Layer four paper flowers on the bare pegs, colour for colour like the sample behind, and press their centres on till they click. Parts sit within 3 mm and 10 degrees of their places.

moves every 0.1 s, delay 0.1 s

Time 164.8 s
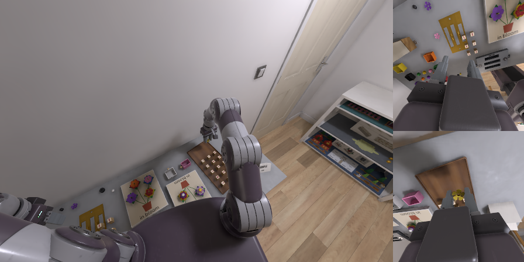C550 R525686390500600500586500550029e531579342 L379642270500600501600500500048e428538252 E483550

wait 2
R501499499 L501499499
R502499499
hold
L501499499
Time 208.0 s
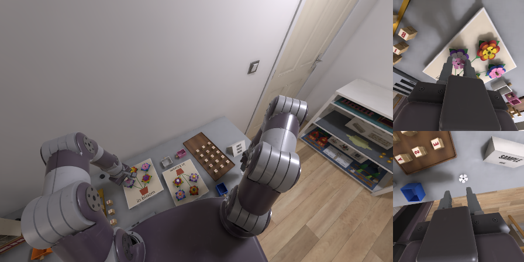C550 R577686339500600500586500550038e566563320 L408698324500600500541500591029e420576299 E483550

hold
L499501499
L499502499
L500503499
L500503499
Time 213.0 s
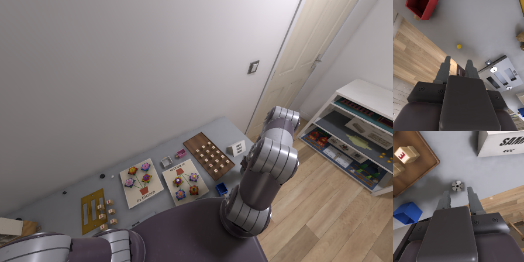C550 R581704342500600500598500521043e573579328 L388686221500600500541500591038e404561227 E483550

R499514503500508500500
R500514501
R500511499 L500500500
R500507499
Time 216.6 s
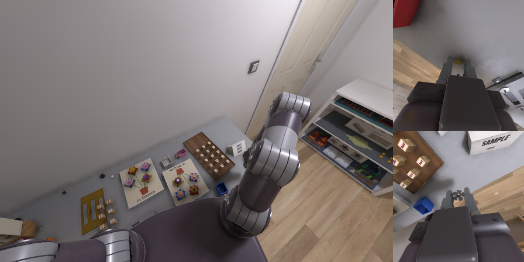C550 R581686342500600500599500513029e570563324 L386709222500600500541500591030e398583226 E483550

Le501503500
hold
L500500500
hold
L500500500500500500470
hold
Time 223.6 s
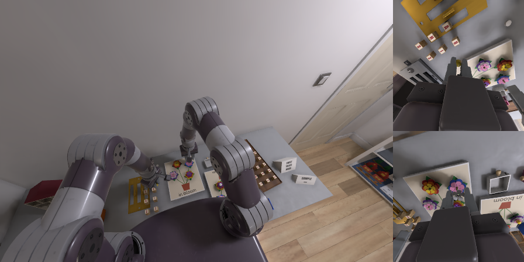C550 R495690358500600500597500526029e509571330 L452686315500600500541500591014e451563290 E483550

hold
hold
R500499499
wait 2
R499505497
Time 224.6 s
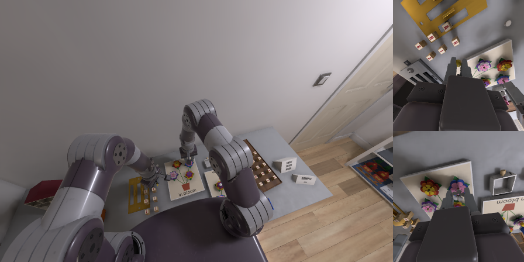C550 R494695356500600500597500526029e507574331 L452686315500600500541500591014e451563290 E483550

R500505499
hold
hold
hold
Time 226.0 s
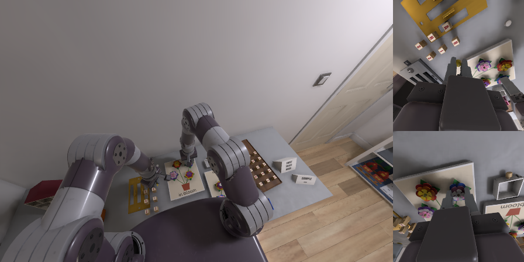C550 R494700356500600500597500526029e506578332 L452686315500600500541500591014e451563290 E483550

hold
hold
hold
R500500499500500500509
hold
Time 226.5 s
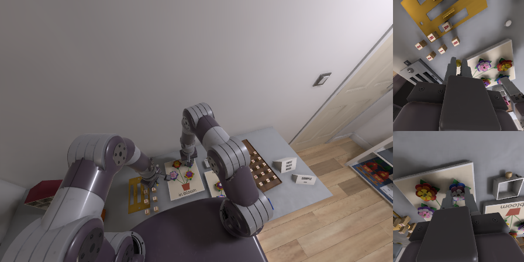C550 R494700356500600500597500526031e506578332 L452686315500600500541500591014e451563290 E483550

hold
hold
R500493499 L503499502500502500500
R500481499 L508500508500506500500
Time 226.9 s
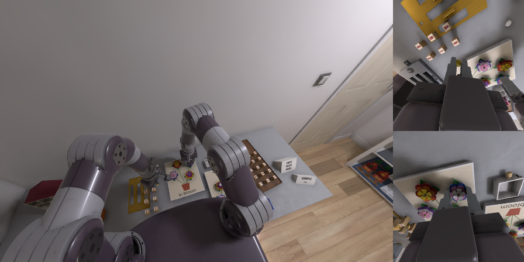C550 R494699356500600500597500526038e506578332 L452686316500600500542500591014e451564290 E483550

R509473501 L513501515500510500500
R524472504 L517501521501514500500
R538478507 L521502524501517500500
R546488508 L522502525500517500500
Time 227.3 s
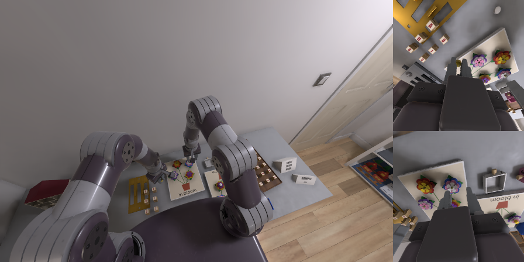C550 R503688358500600500597500526038e515568331 L459687324499600500559500580014e456567294 E483550

R550495508 L521502524500517499500
R551497508 L520501524501517499500
R545497507 L517503521501515500500
R534497505 L512505513500511500500
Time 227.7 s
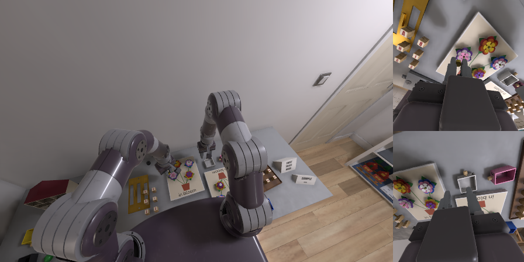C550 R524686361499600500597501526038e528566333 L468689334499600500577501563014e460571299 E483550

R520498502 L506505506501507499500
R508499500
R501499499
L499499499500500500500
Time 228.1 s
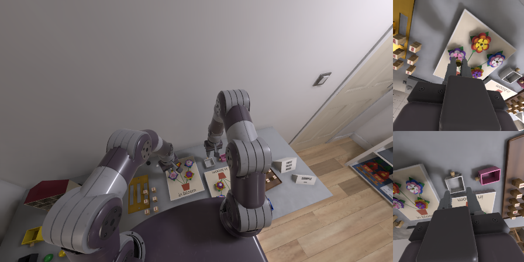C550 R529686362500600500597500526038e532565333 L469690336500600500581500558014e461573300 E483550

hold
hold
hold
hold
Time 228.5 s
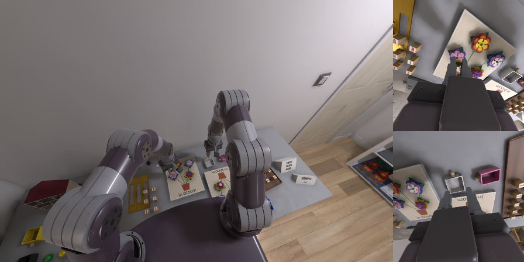C550 R529686362500600500597500526038e532565333 L469690336500600500581500558014e461573300 E483550

hold
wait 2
L500504496
L502509494
L502511494
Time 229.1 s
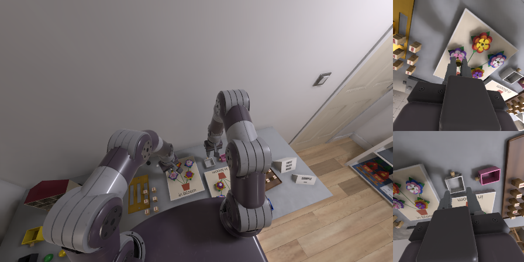C550 R529686362500600500597500526038e532565333 L470692335500600500581500558014e462574301 E483550

L501510496
L500508498
L500505499
hold
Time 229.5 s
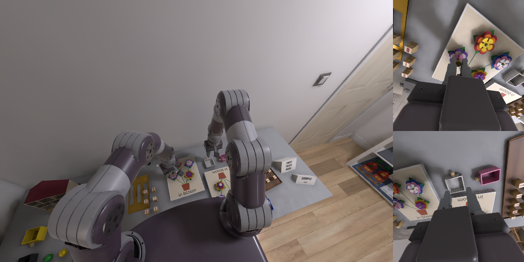C550 R529686362500600500597500526038e532565333 L470696334500600500581500558014e462577302 E483550

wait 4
L499499498
hold
hold
hold
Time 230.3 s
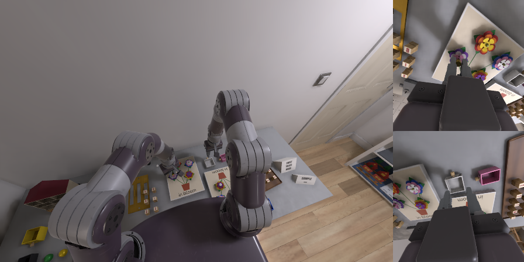C550 R529686362500600500597500526038e532565333 L470696334500600500581500558014e462577302 E483550

L500501499
L500502499
L500502499
L500503499
L500503499
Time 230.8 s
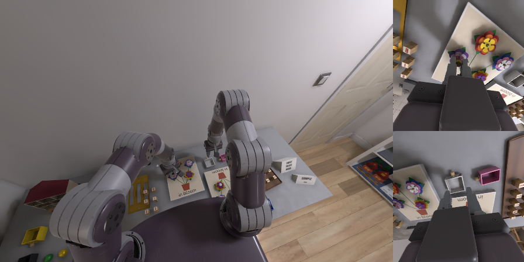C550 R529686362500600500597500526038e532565333 L470697334500600500581500558014e462578302 E483550

L499503499
hold
L500500499
hold
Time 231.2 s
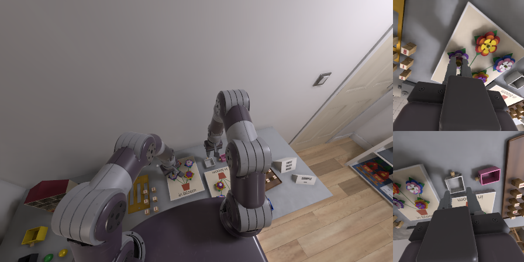C550 R529686362500600500597500526038e532565333 L470698334500600500581500558014e462579302 E483550

hold
L499499499500500500510
L499499499500500500508
hold
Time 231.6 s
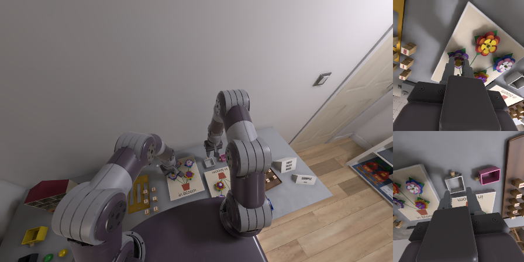C550 R529686362500600500597500526038e532565333 L470698334500600500581500558024e462579303 E483550

hold
hold
L500497499
L500494499
L500493498
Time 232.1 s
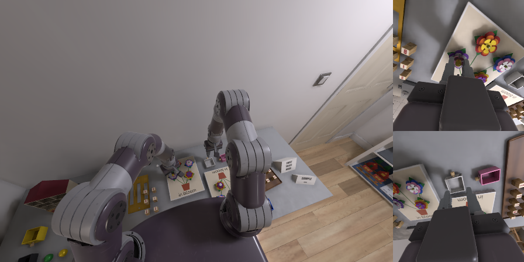C550 R529686362500600500597500526038e532565333 L470698334500600500581500558022e462578302 E483550

L501493498
hold
hold
L499499499
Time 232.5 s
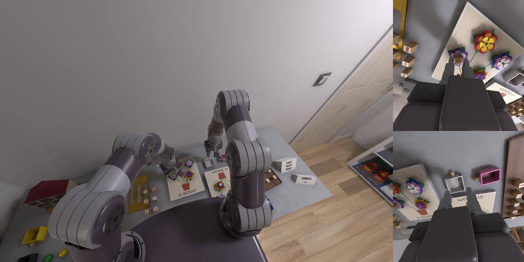C550 R529686362500600500597500526038e532565334 L470696334500600500581500558022e462577302 E483550

hold
L499499499500500500478
hold
hold
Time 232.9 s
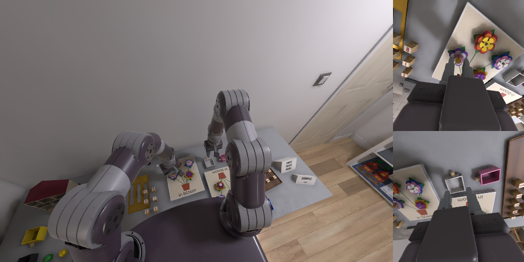C550 R529686362500600500597500526038e532565333 L470696334500600500581500558004e462577302 E483550

hold
L500500498
L500502498
L500504499
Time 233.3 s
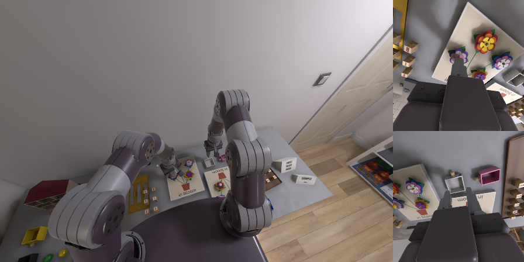C550 R529686362500600500597500526038e532565333 L470696334500600500581500558000e462577302 E483550

L500503499
L499502499
hold
hold
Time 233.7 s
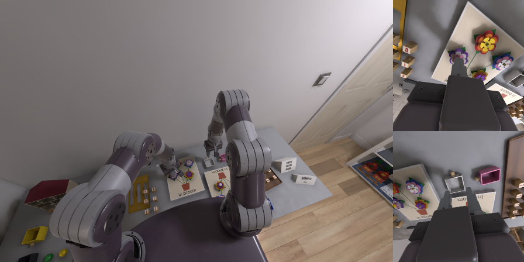C550 R529686362500600500597500526038e532565334 L470697334500600500581500558000e462577302 E483550

L499504499
L499506499
L499509499
L499512499
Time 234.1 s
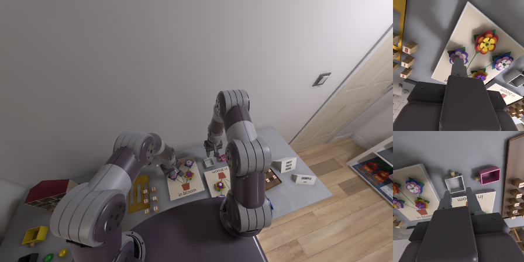C550 R529686363500600500597500526038e532566334 L470697335500600500581500558000e462578303 E483550

hold
hold
L499506499
L499501498
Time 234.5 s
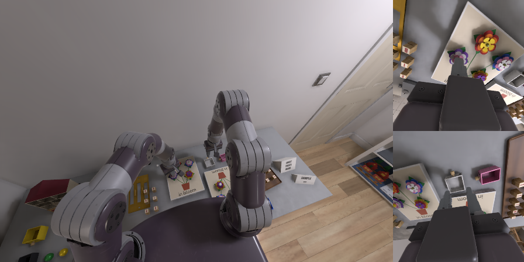C550 R529686363500600500597500526038e532566335 L470697335500600500581500558000e462578303 E483550

L499500499
hold
hold
hold
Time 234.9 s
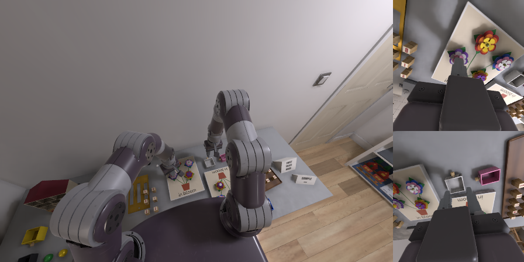C550 R529686362500600500597500526038e532565334 L470697334500600500581500558000e462578302 E483550

L500488499500500500530
L500474499500501500500
L500460498500503500500
L498451498500504500500
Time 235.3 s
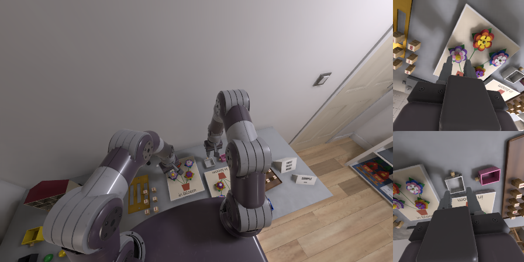C550 R529686362500600500597500526038e532565333 L470687334500600500582500557030e462570298 E483550

L493447499500504500500
L486450501500504500500
L472462503499504500500
L458475505499504501500
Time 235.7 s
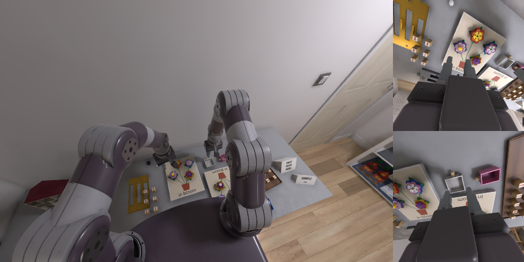C550 R529686362500600500597500526038e532565334 L464667335500600500586499551030e456556290 E483550

L450487506500505501500
L447496506500505500500
L446499507499504501500
L446499507500504501500
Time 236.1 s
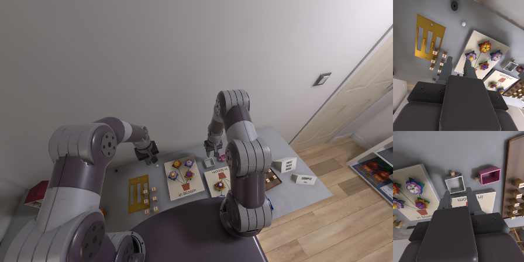C550 R529686362500600500597500526038e532565334 L442663339501600500589499545030e445556290 E483550

L446499506500504501500
L446499506500504501500
L446500506500505501500
L446500507500505501500
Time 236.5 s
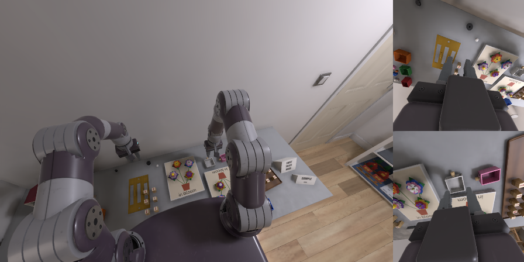C550 R529686362500600500597500526038e532565333 L419663342501600500592499539030e434559293 E483550

L446500507500504501500
L446499507501504501500
L446499506501504502500
L447499506500504502500
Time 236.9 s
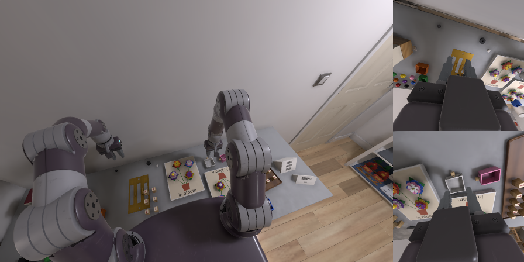C550 R529686362500600500597500526038e532565333 L397663346501600500594499533030e422565296 E483550

L449499506500504501500
Re500501500 L454501506501504501500e473517508
L468506504501503501500e481515507
Re500501499 L482510502500502501500e488514506
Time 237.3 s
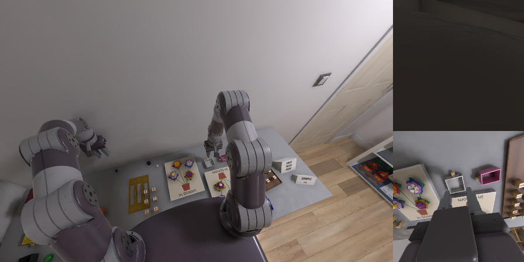C550 R529687362500600500597500526038e533566333 L378665349501600500596499528030e412573299 E483550

L493507500
hold
L500499499
hold
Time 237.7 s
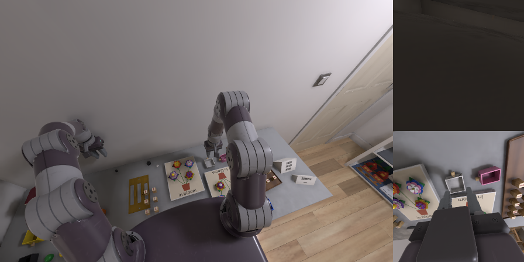C550 R529687362500600500597500526038e532566333 L376667350500600500596500527030e410575300 E483550

L500502498
L501514496
L502526493
L502530495
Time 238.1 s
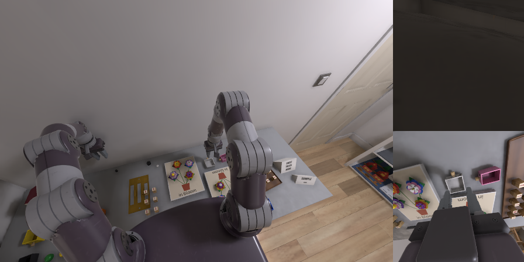C550 R529687362500600500597500526038e532566333 L376673348500600499596500527030e409577300 E483550

L501528498
L501526499
L501525499
L500525499
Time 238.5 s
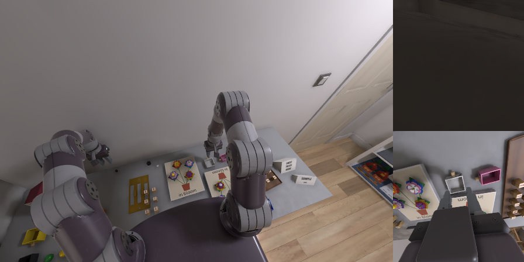C550 R529687362500600500597500526038e533566333 L377686348500600499596500527030e408585302 E483550

L500526499
L501526499
L501526500
L500525500
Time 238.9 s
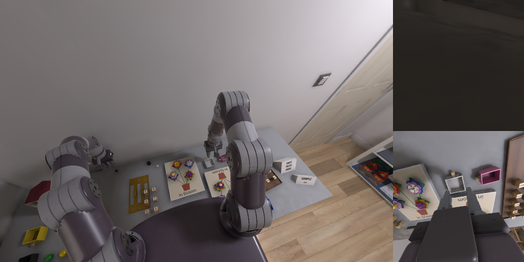C550 R529687362500600500597500526038e533566333 L377698348500600499596500527030e407594304 E483550

L500525499
L501526499
L501525499
L500516499
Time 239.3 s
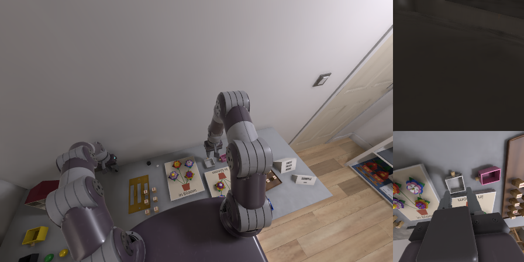C550 R529687362500600500597500526038e533566333 L377709348500600499596500527030e406605305 E483550

L500508499
hold
hold
hold
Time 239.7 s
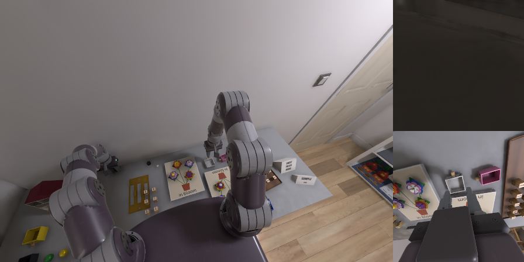C550 R529687362500600500597500526038e533566333 L377712348500600500596500527030e406607305 E483550

hold
hold
hold
L501499500
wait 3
L501498499500500500470
hold
L501499499
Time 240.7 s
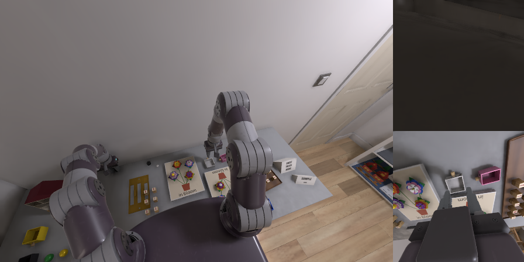C550 R529687362500600500597500526038e533566333 L377711348500600500596500527014e406606305 E483550

hold
L501492499
L501480499
L504466499
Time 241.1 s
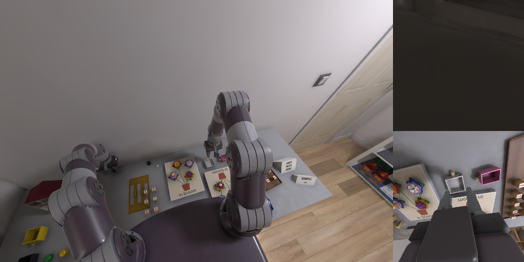C550 R529687362500600500597500526038e533566333 L377708348500600500596500527014e406603305 E483550

L509456499
L521457500
L537466502
L548479503
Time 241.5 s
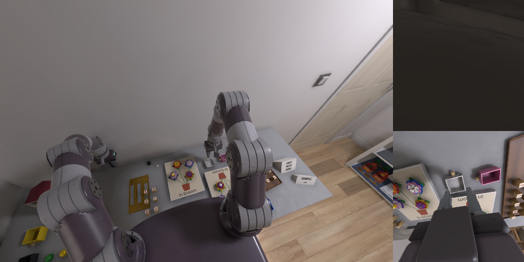C550 R529687362500600500597500526038e533566333 L386691348499600500596501527014e412586304 E483550

L553491503
L555498503500500499500
L555500503
L555500503
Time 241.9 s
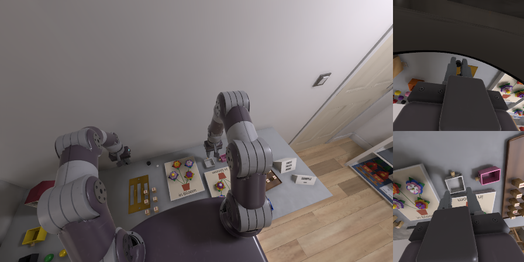C550 R529687362500600500597500526038e532566333 L408689349499600500596501527014e425579306 E483550

L556499504
L556499504
L556500503
L555500503
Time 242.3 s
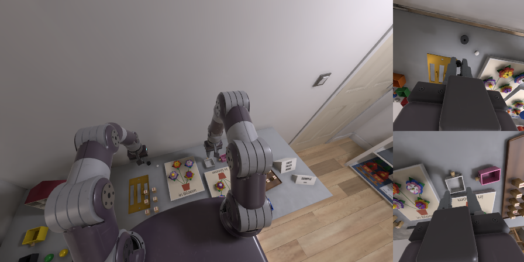C550 R529687362500600500597500526038e532566333 L432689351499600500596501527014e439576308 E483550

L556500503
L555500503
L555500503
L554499504
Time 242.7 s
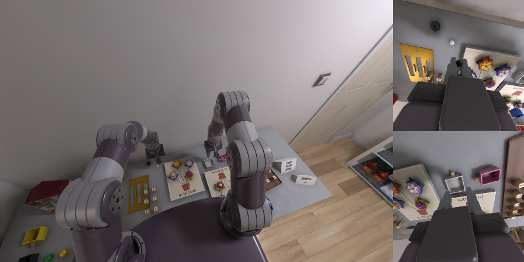C550 R529687362500600500597500526038e532566333 L455689352499600500596501527014e453576309 E483550

L551499503
L541502502
L530505501
L517506500
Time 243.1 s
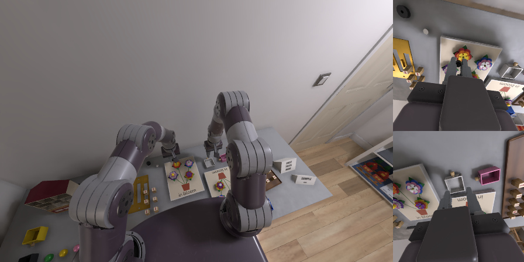C550 R529687362500600500597500526038e532566333 L473690353499600499596501527014e463579310 E483550

L507503500
hold
hold
hold
hold
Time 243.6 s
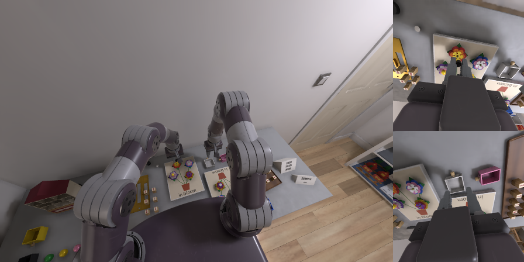C550 R529687362500600500597500526038e532566333 L475691353500600500596500527014e464580310 E483550

L499499499
L498499499
hold
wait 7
L500505498
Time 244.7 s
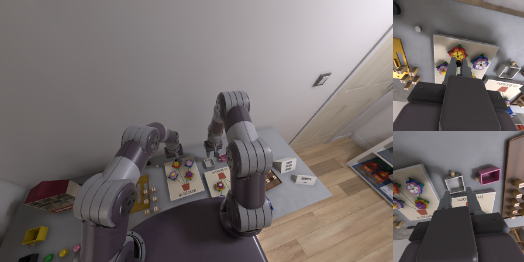C550 R529687362500600500597500526038e532566333 L474691353500600500596500527014e464580310 E483550

L499510497
L499511498
L499510498
L500507499
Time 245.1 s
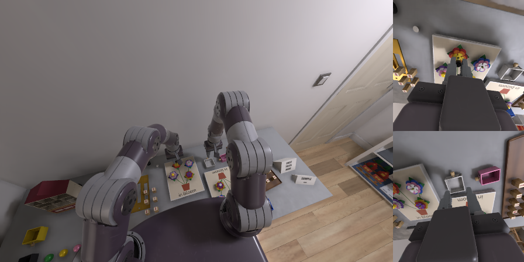C550 R529687362500600500597500526038e532566333 L474695353500600499596501527014e464583311 E483550

L500505499
hold
hold
hold
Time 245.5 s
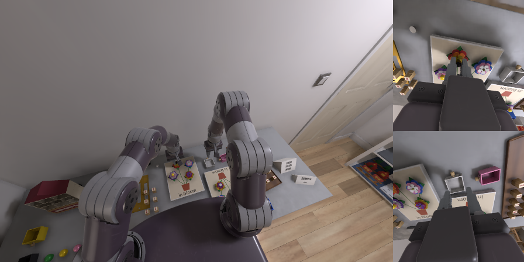C550 R529687362500600500597500526038e532566333 L474697353500600500596500527014e464584311 E483550

L499500499
L499502499
L499503499
L500503499
L500503499
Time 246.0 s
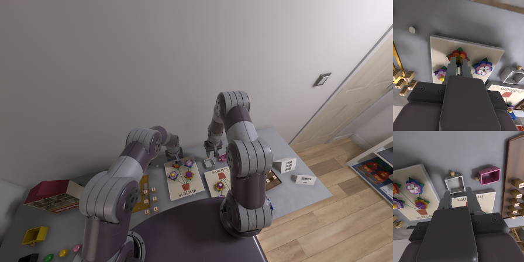C550 R529687362500600500597500526038e532566333 L474698353500600500596501527014e464585312 E483550

L500502499
L499501499
hold
hold
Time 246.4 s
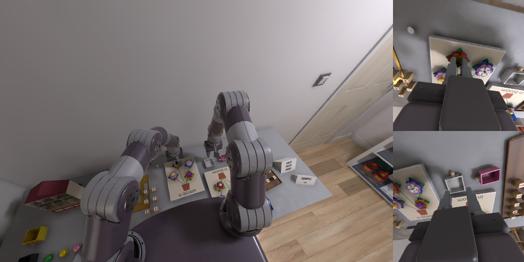C550 R529687362500600500597500526038e532566333 L474699353500600500596501527014e464586312 E483550

L500500499
L500501499
L500500498
L500499498
L500499498
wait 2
